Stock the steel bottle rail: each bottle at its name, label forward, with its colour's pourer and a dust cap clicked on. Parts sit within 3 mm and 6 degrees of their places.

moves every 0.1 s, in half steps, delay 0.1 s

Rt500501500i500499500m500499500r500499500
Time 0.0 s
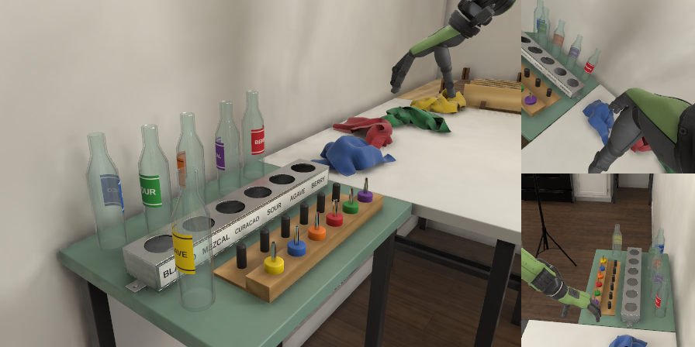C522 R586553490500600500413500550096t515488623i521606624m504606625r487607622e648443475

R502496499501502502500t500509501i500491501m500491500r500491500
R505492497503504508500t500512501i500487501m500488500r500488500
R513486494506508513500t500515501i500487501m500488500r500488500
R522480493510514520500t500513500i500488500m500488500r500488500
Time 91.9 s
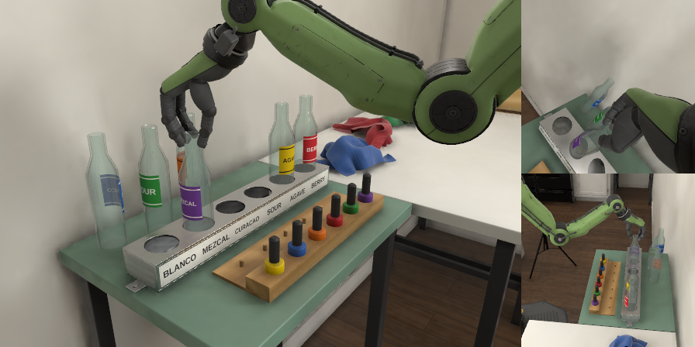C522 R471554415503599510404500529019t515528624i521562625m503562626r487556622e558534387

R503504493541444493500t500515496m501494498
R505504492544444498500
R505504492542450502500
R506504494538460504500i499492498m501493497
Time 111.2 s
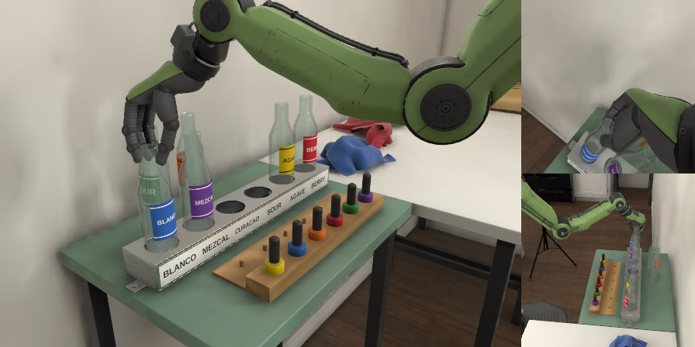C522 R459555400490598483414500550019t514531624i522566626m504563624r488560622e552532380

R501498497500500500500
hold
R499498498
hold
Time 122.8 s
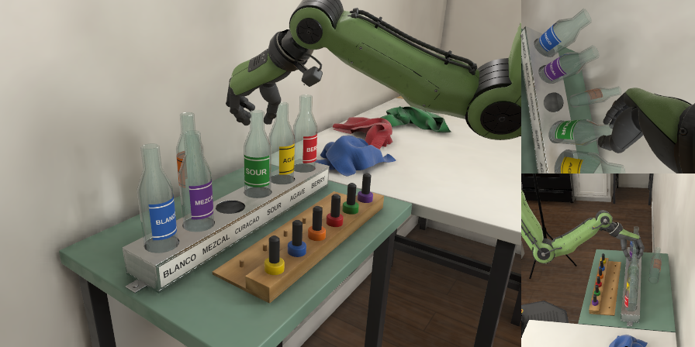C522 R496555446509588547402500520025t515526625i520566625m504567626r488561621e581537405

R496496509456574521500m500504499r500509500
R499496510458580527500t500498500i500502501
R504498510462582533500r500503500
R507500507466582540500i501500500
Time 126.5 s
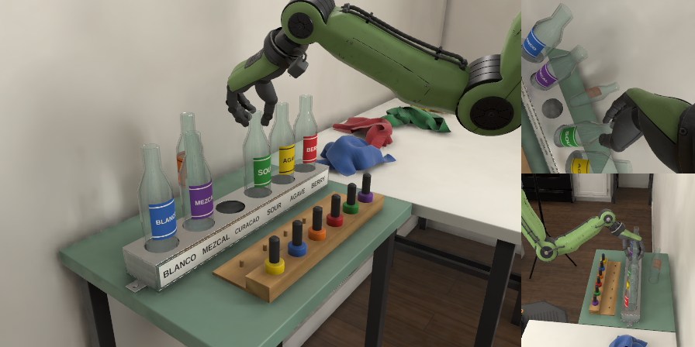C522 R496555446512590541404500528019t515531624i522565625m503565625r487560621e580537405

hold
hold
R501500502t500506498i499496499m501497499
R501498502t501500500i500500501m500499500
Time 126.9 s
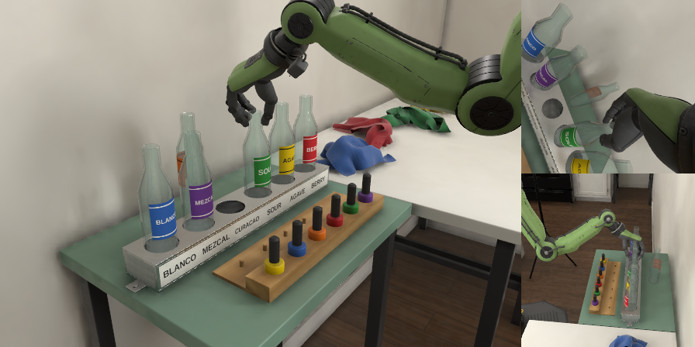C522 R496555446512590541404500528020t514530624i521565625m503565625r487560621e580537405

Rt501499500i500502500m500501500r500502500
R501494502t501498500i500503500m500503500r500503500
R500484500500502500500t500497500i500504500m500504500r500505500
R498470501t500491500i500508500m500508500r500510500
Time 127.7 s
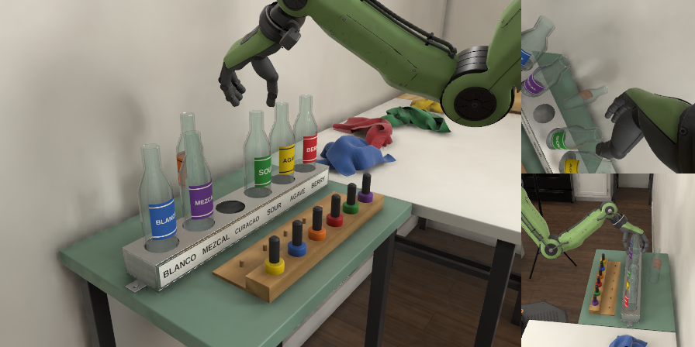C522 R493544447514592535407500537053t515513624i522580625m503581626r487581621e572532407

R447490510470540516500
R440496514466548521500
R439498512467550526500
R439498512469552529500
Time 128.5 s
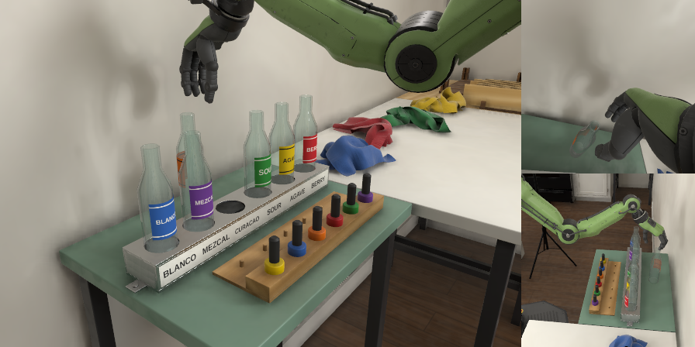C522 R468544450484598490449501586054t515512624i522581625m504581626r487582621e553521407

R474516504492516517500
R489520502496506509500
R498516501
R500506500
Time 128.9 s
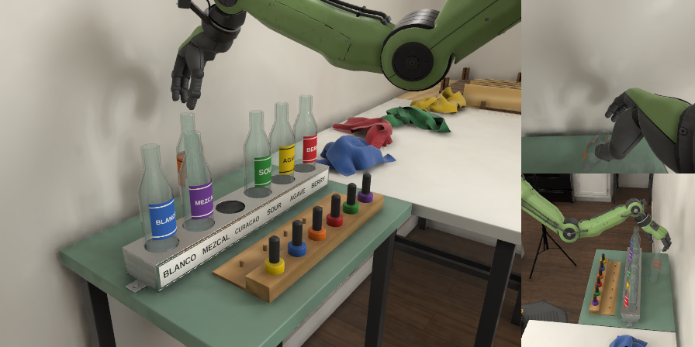C522 R464547450475596487456500590054t515512624i522581625m504581626r487582621e553521407

hold
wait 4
R501502502
hold
hold
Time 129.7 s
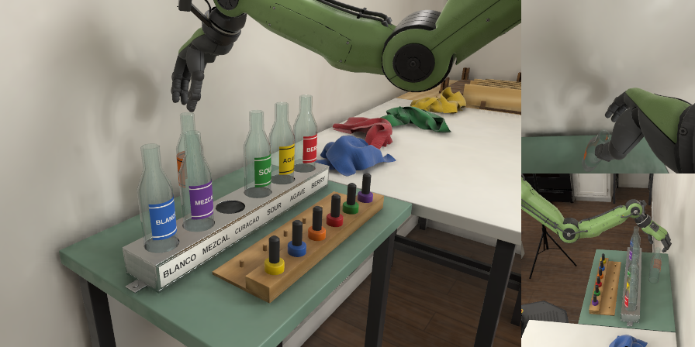C522 R464547450476596488456500590054t515512624i522581625m504581626r487582621e553521407

hold
R502510499t500509500i499491500m500491500r500492500
R503520501t500513500i499488500m500488500r500488500
R503530501t500512500i500488500m500487500r500488500
R500532500t500510500i500488500m500487500r500488500
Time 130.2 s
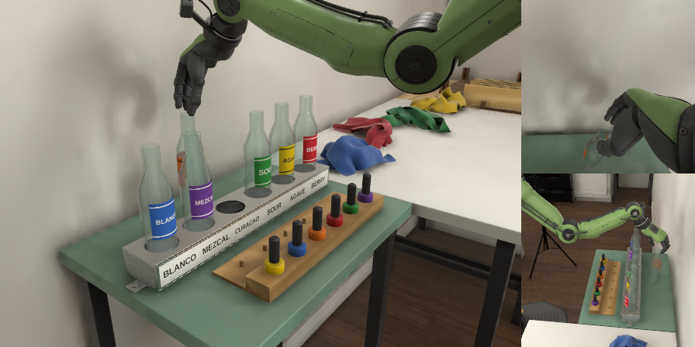C522 R464551450476596488456500590032t515523624i521570625m504570626r487571621e554522406

R500532500500498500500t500509500i500488500m500488500r500488500
R500526500t500510500i500495500m500494499r500495500
R502518499t500503499i500498499m500499499r500494500
Rt501512496i500494497m500498498
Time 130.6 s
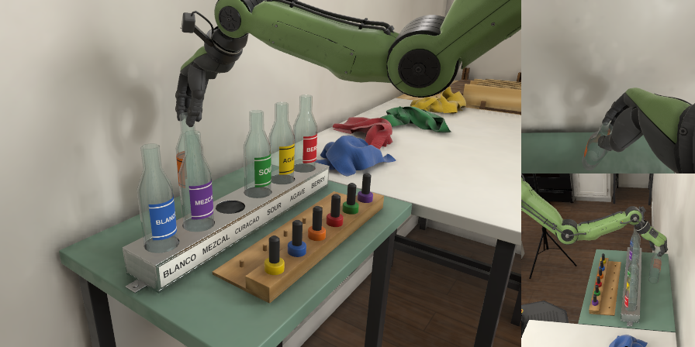C522 R464555450475596488455500589021t515527625i521563626m504562626r487560622e555523406

Rt501520493i499488496m500495498
Rt501522493i499487496m500494498
Rt501522493i499486496m500493498r500499500
hold
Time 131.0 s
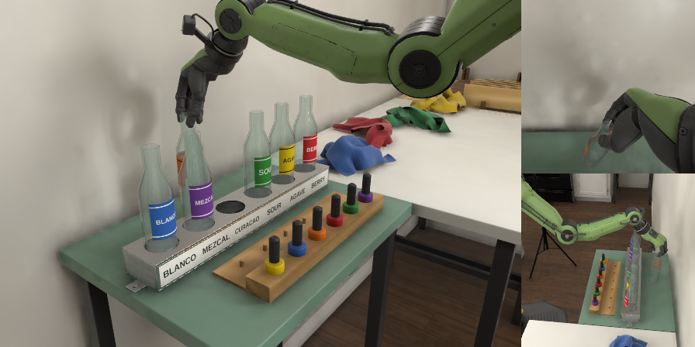C522 R464556450475596488455500589019t516529624i521563625m504562625r487557622e555523406

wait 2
R500504500
R500500500
R500488500
R502472499500502500500
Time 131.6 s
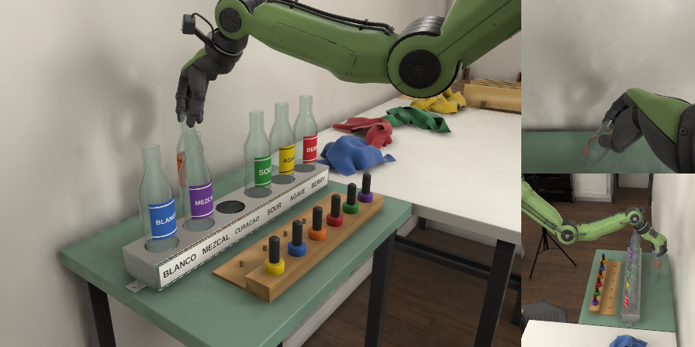C522 R464555450476596487455500589019t515529624i522562626m503562625r487556622e555523406

R504450495
R510440489501502502500
R520440480500502500500
R535452469
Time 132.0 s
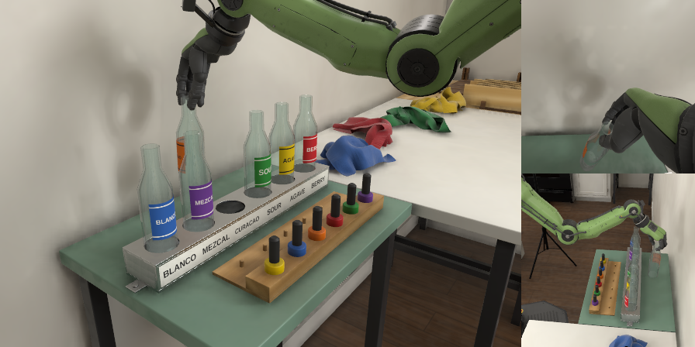C522 R467544448475596488456500590019t514529624i522563626m503562626r487556622e555523407

R549466457500502500500
R558480449
R557494448
R552502451
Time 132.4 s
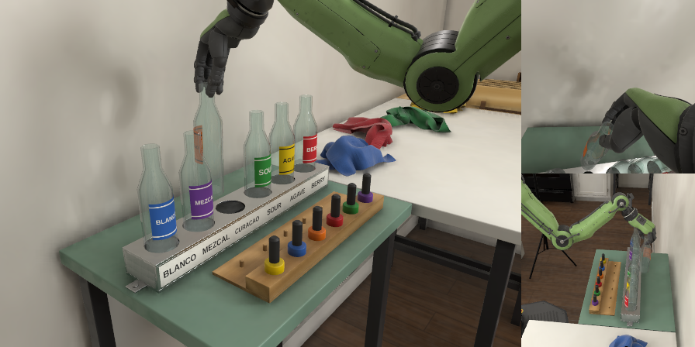C522 R478539439475596489457499590019t514529624i522563626m503562626r487556622e564530405

R538510462499498498500
R522512474
R510510486
R505506492
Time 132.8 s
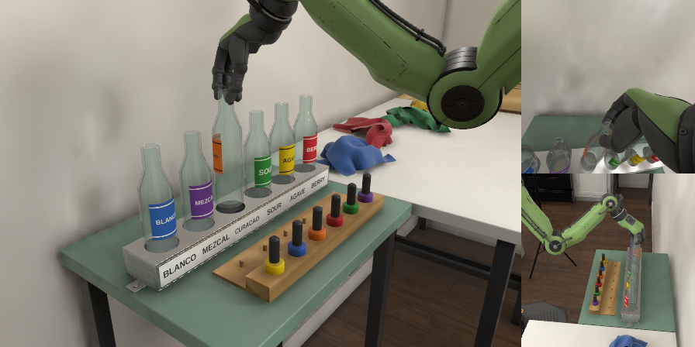C522 R484542434475596488456500590019t514529624i522563626m503562626r487556622e569534403

hold
hold
hold
hold
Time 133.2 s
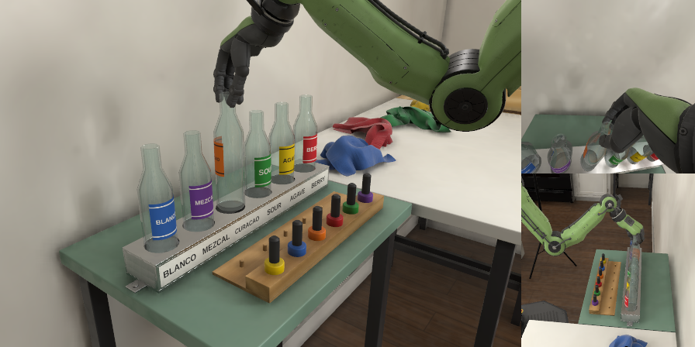C522 R484542433475596488456500590019t514529624i522563626m503562626r487556622e570534402

R498498501
R497498502
R498504501
R500512500
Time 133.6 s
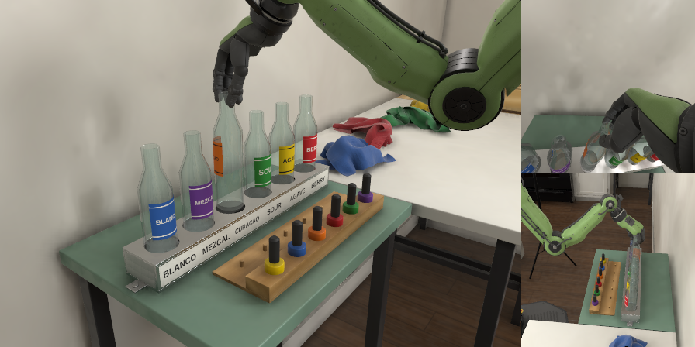C522 R484542434475596488456500590019t514529624i522563626m503562626r487556622e569534403

R502518499500498500500
R501518497
R499512498
R500504500
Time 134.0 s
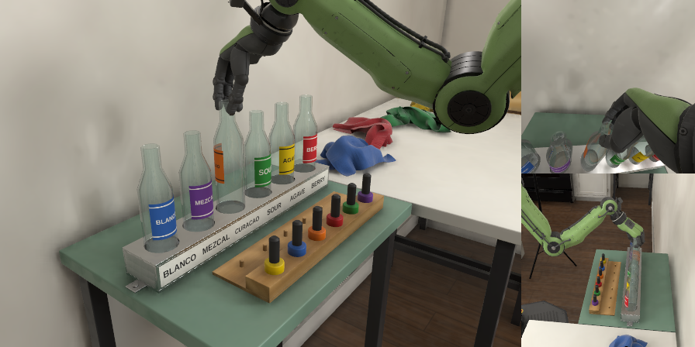C522 R484546433475596488455500590019t514529624i522563626m503562626r487556622e571535402

Rt504521493i499485495
hold
R502500499
R500510496500498500500t502519494i498487495
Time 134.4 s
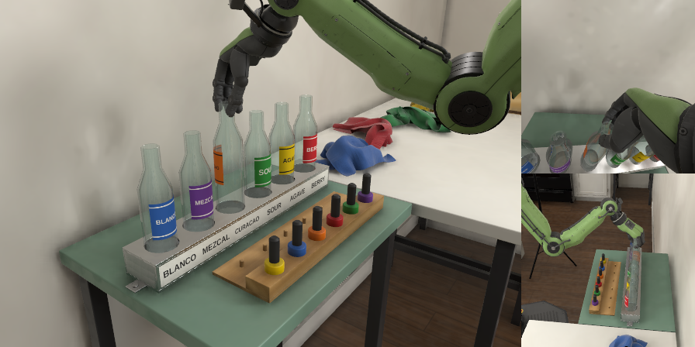C522 R484546434475596488456500590019t515529624i522563626m503562626r487556622e571535402

R497522492500496500500t502517495m501494498
R496534490500494500500i499488496
R497536492502492499500t502516495
R497526495508482490500i500489496m501495498
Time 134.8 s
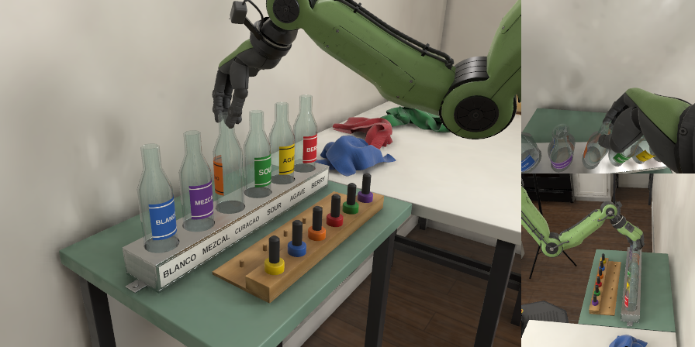C522 R484553432477596487452500588019t515528624i521563626m504562626r487556622e573537400

R495510496512472481500
R494500494519460474500
R494500494524448471500t501515496
R494502494528442473500
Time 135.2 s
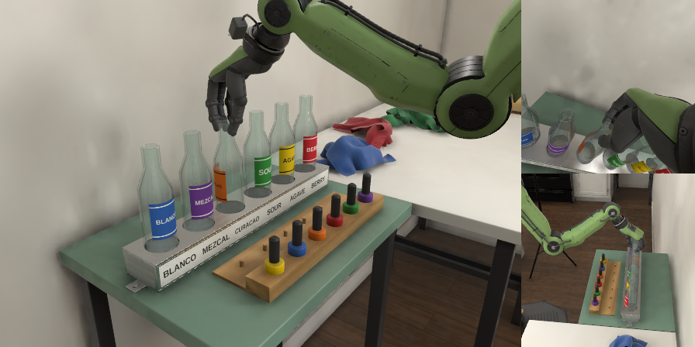C522 R483554432496600497429499571019t516528624i521562625m504562626r487556622e569535399

R496502493531440474500i499490497
R499502491534440479500
R502504492534440483500
R502504492538442485500
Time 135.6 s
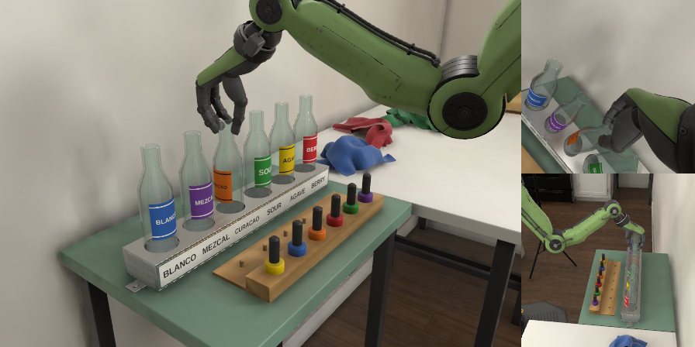C522 R483554431507597522406499534019t516528624i521562625m504562626r487556622e567536396

R503504493540444489500
R505506492539448494500
R506506494537456498500
R505506497526470500500
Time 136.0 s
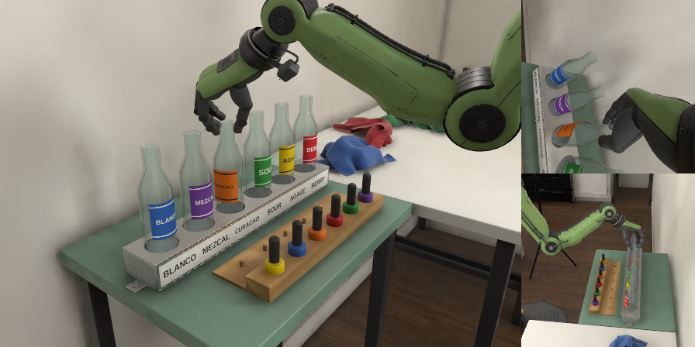C522 R483554431498587549400500497020t516528624i521562625m504562626r487556622e573539393

R503504498516482499500
R500504500507492500500
hold
hold
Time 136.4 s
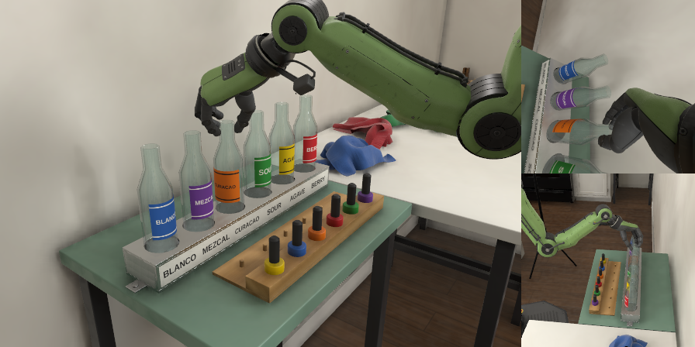C522 R483554430494583555401500489020t516528624i521562625m504563626r487556622e575541392

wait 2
Rt500508498i499495499m500497499
R502502503t501500500i500499500m500499500
R500500504492508498500t500499500i500501500m500502500r500502500
R499500506483520499500t500498500i500503500m500503500r500503500
R495500508468538501500t500497500i500504500m500504500r500505500
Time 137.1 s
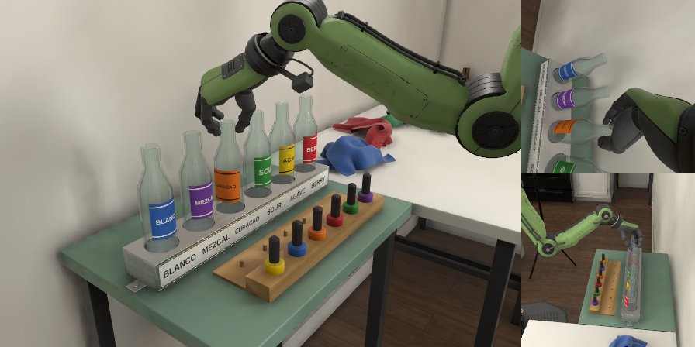C522 R484555431498586551400500495024t515526625i521564625m504565627r487558622e573540393

R495498510455554504500t500495500i500506500m500507499r500509500
R496496509450568510500t500497500i500505500r500512500
R499496510451576516500t500499500m500503499
R502498511454578524500
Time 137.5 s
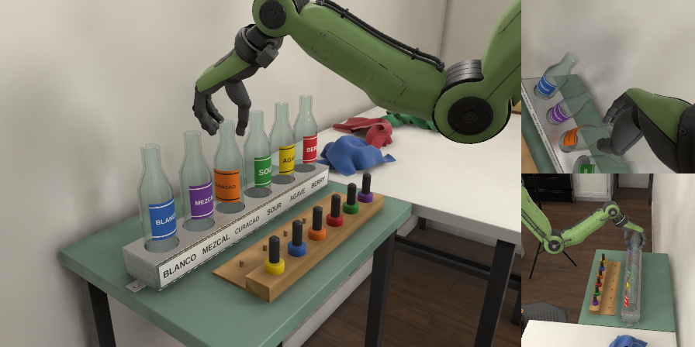C522 R483555431507598517409500541034t515522624i521570625m504571626r487570622e567536397

R504500510457580529500t500501500
R507502507460578537500
R509502506465574546500
R512504504469564552500
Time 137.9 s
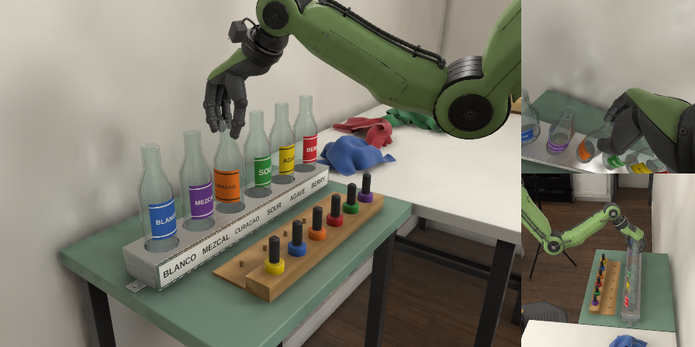C522 R483555432482598489445499584033t515523624i521570625m504571625r487571622e572537399

R513504501473552555500
R510504501479536546500
R506502501489520531500
R500502500495508515500
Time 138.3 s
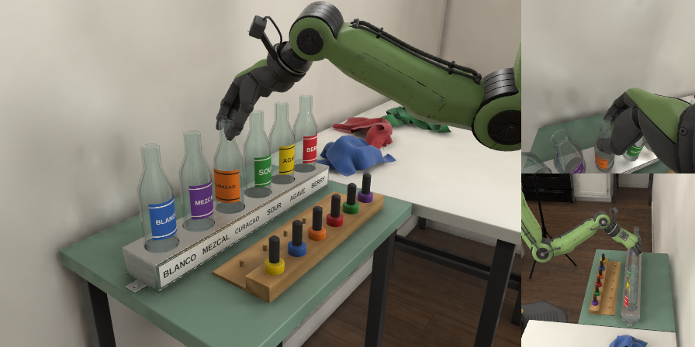C522 R484555432448584484471500596033t515523625i521570625m504571625r487572622e585541399

R499502498
hold
hold
Rt500505500i500496500m500496500r500496500
R500500500t500512500i500488500m500488500r500488500
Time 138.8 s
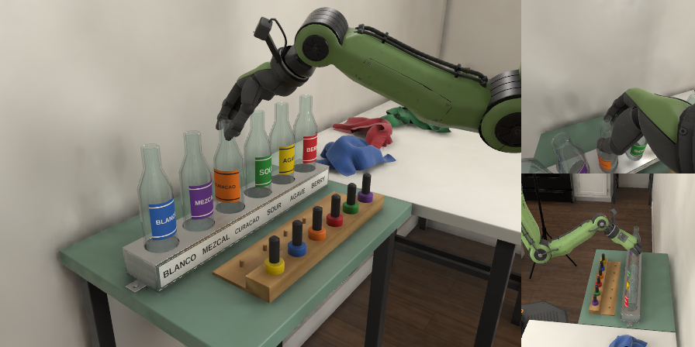C522 R484555432447583484472500596033t515523625i521570625m504571625r487571622e586541399

Rt500512500m500488500r500488500
Rt500502499i500500499m500501499r500496500
Rt500509496i500500498m500503498
Rt501515495i499496498m500500498
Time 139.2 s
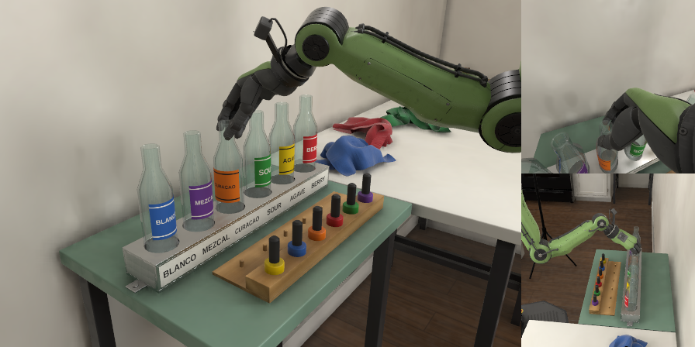C522 R484555432447583484472500596023t515528625i521565625m504565626r487561622e585541399

Ri499493498m500497499
R499498498501498494500i499490498m500494499r500499500
R497498499505492485500i500490497m500493498
R493498500511482472500t502512497
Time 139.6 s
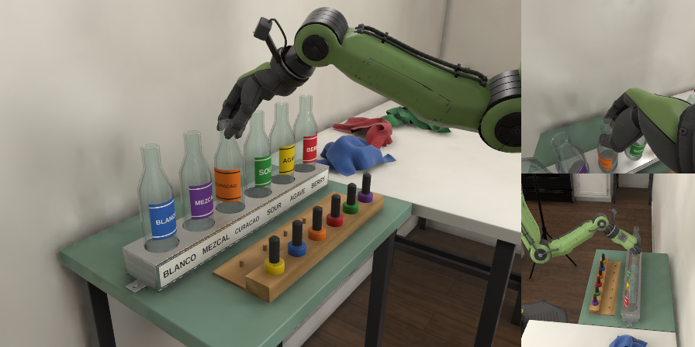C522 R484555432449585484471500596021t515531624i521566625m504566625r487562622e583540399

R490496499516472462500r500499500
R489496497520460457500t501509498i500495499m500497499
R491496496524452456500
R492498495527446460500t500509498
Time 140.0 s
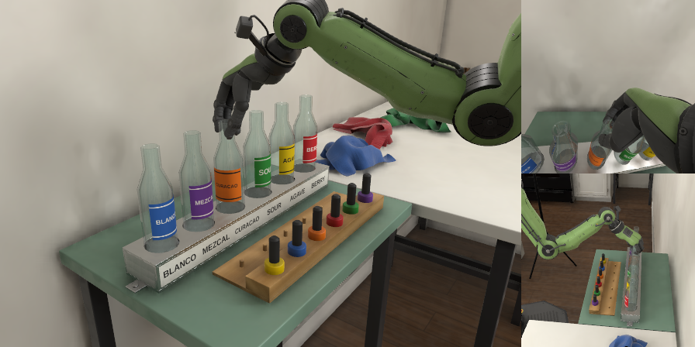C522 R483555432478597488449499586020t516530624i521565625m504566625r487561622e572537399

R494498494528440466500m501496499
R496500493531438471500i499494499m501495499r500499500
R497500492533438474500
R500502493535438480500
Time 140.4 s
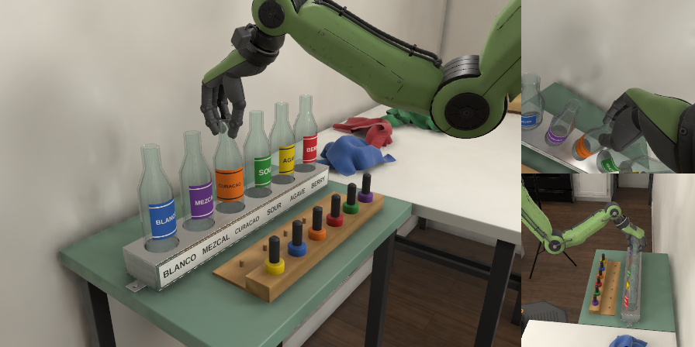C522 R483555431504600506417500556020t516530624i521564625m504566626r487560622e567535397

R500502493537440484500
R502504492536444487500t499510497m500495498
R502504492532452491500
R501502494526466496500
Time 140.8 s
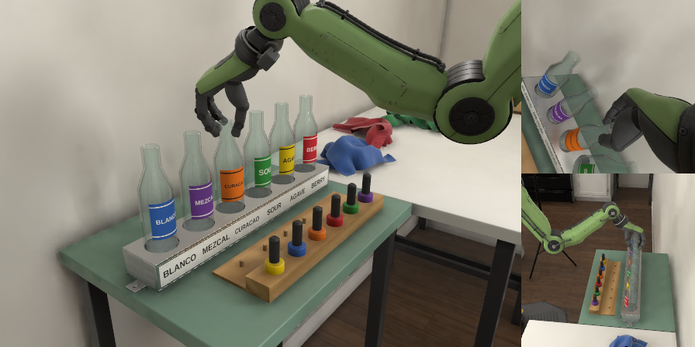C522 R483556431506594534402500517019t516530624i521563625m504565626r487560622e570538394

R501502497518478498500t499510497
hold
hold
Ri500496499
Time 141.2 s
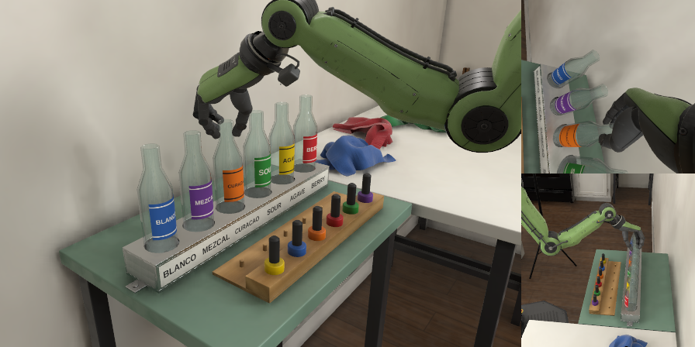C522 R483556431502590544400500504019t516530624i521563625m504566626r487560622e572539393

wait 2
Rt500505499i500498500m500497499
R501498502t501500500i499500500m500499500
Rt500498500i500502500m500502500r500502500
R500494500t500498500i500503500m500503500r500503500
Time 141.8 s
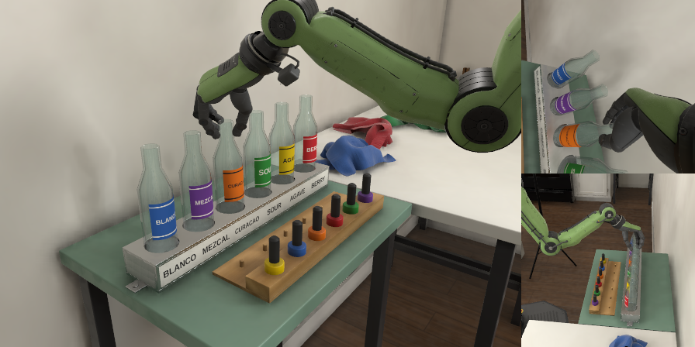C522 R484556431502590544400500504021t516529624i521564625m504566626r487560622e572539394

R500482500t500497500i500504500m500504500r500505500
R500468500500502500500t500493500i500508500m500507499r500510500
R504454500498504501500t499485500i500515500m500514499r500515500
R515450498496510500500t499482500i500517500m500516499r500520500
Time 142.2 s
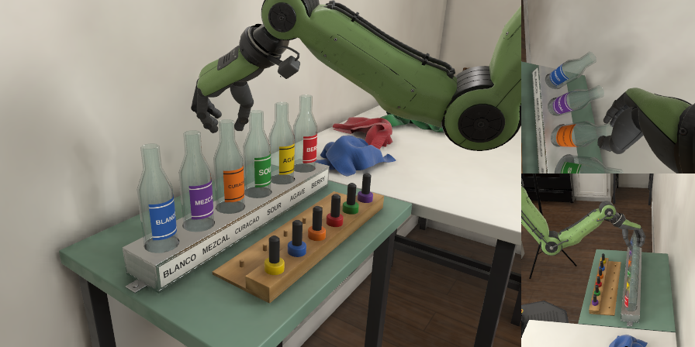C522 R484551431502590544400500505034t516523624i521571625m504573626r487569622e570538395

R540468496491520501500r500515500
R565494494485530502500
R592518492477544505500
R608532491472558508500
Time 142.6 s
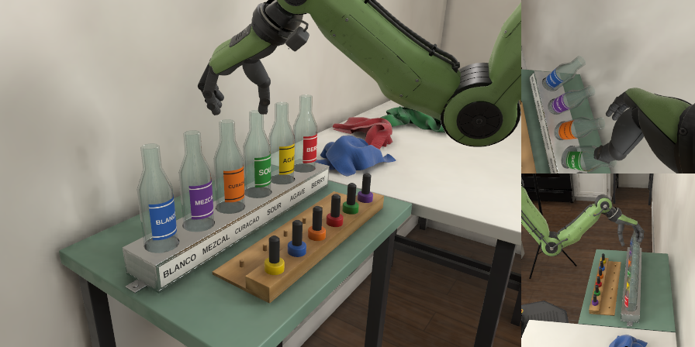C522 R494546429507593535402499522064t515508624i521586625m503587625r487586622e577539398

R612548491471564511500
R608562491474564514500
R602576493476560518500
R595584492478552518500
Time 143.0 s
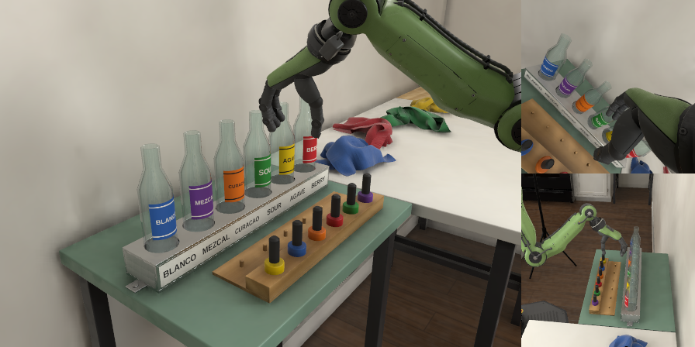C522 R517558427509599511422500563064t515507624i521586625m503587625r487586622e602542401

R570586494485532514500
R542582495490512511500
R519564497
R506542498498496501500
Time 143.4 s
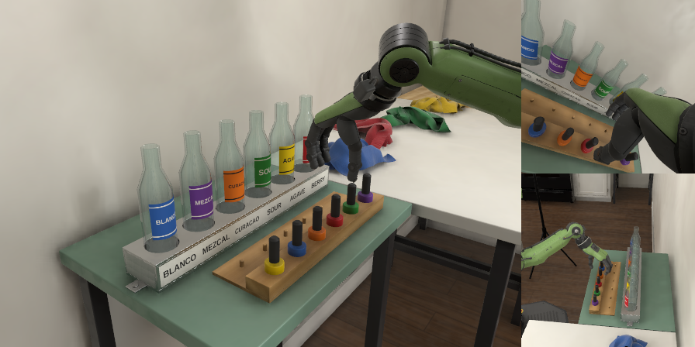C522 R530575425500600500436500577064t515507624i521586625m503587625r487586622e620540400

R500522500
hold
hold
hold
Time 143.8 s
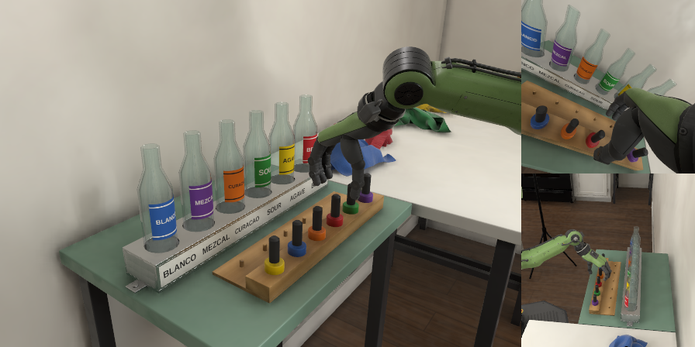C522 R530579425500600500434500575064t515507624i521586625m503587625r487586622e620540399

hold
hold
hold
R499500498
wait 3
R499516498500496500500t500510500i500491500m501492500r500492500
R499534498500492500500t500513500i500488500m501488500r500488500
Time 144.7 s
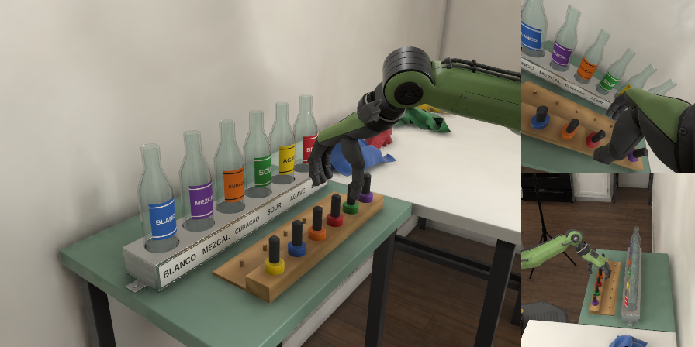C522 R530580425500600500434500575060t515509624i521584625m504585625r487584622e620540398

R499548498500490500500t500513500i500488500m500488500r500488500
R500554500500490500500t500511500i500488500m500488500r500487500
R502552499500492500500t500509500i500488500m500488500r500488500
R502542499500494500500t500509500i500495500m500490500r500494500
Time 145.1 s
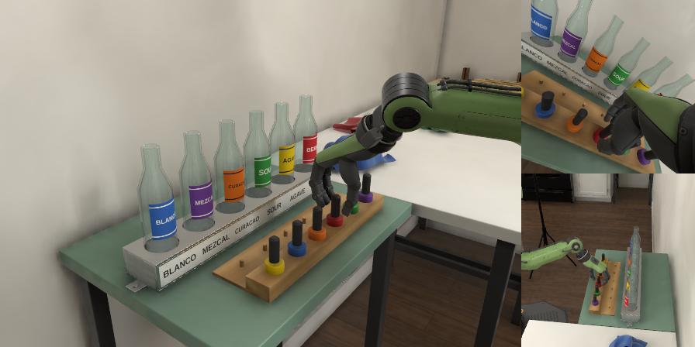C522 R530591425500600500429500570028t515525625i521567625m504568625r487567622e621542395

R500522500500496500500t500504500i500496500m500495500r500496499
Rt500500499i500499500m500500499r500495500
Rt501506498i500496499m500499499r500495500
R500504500500500500500t501511497i500494498m500497499
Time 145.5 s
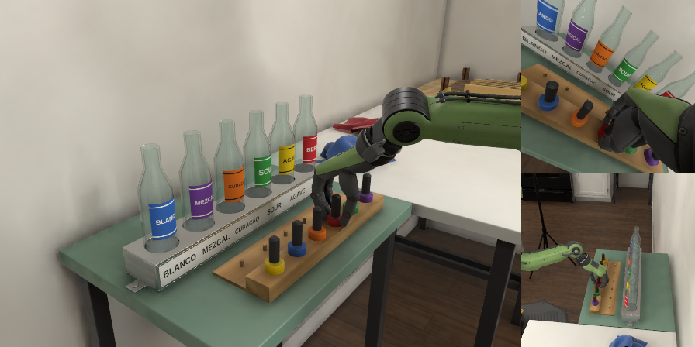C522 R530594425500600500427500569024t515526624i521564625m504565625r487561622e621542394

R500502500t501513497i500493498
hold
Rm500496499
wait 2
R500490500500502500500
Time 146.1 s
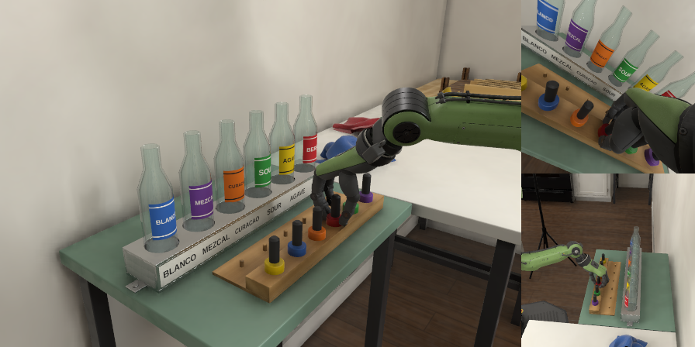C522 R530594425500600500427500569022t515528624i521564625m504565625r487560622e621542394

R501474502500504500500
R499448503500510500500t501510498m501497499
R498424508500518500500t500507498i499495499
R494402528500532500500
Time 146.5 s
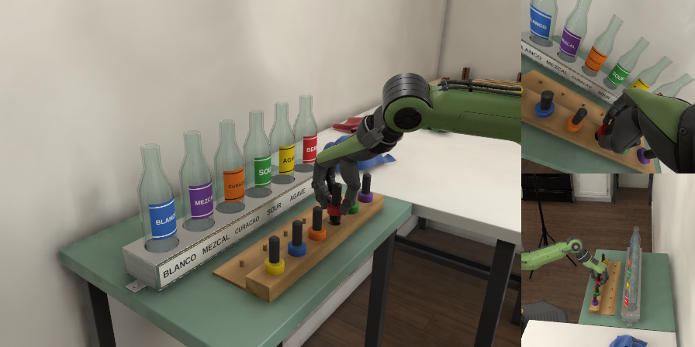C522 R530584426500600500433500574022t515528624i521564625m504565625r487560622e620541398

R490394551500544500500t500508498m500497499
R486396572500556500500t501510498i500494498
R485402585502562499500t501511497i500493498m500496499
R485402590504556500500t501512497
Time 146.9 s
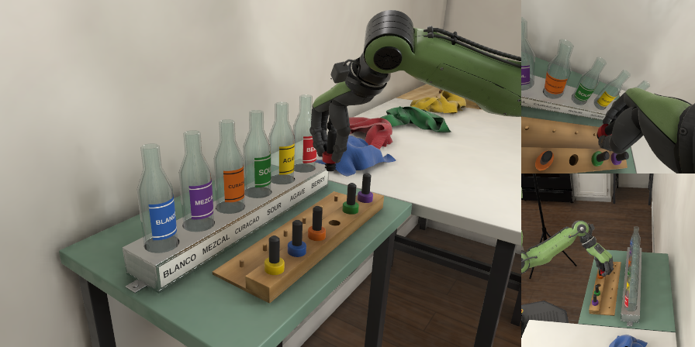C522 R527562439500600500465500594022t515528624i521564625m504565625r487560622e607536410

R487402591507546500500
R488408593510538501500
R489416595507534500500t501509498i500494498
R487442600504530500500t500508498
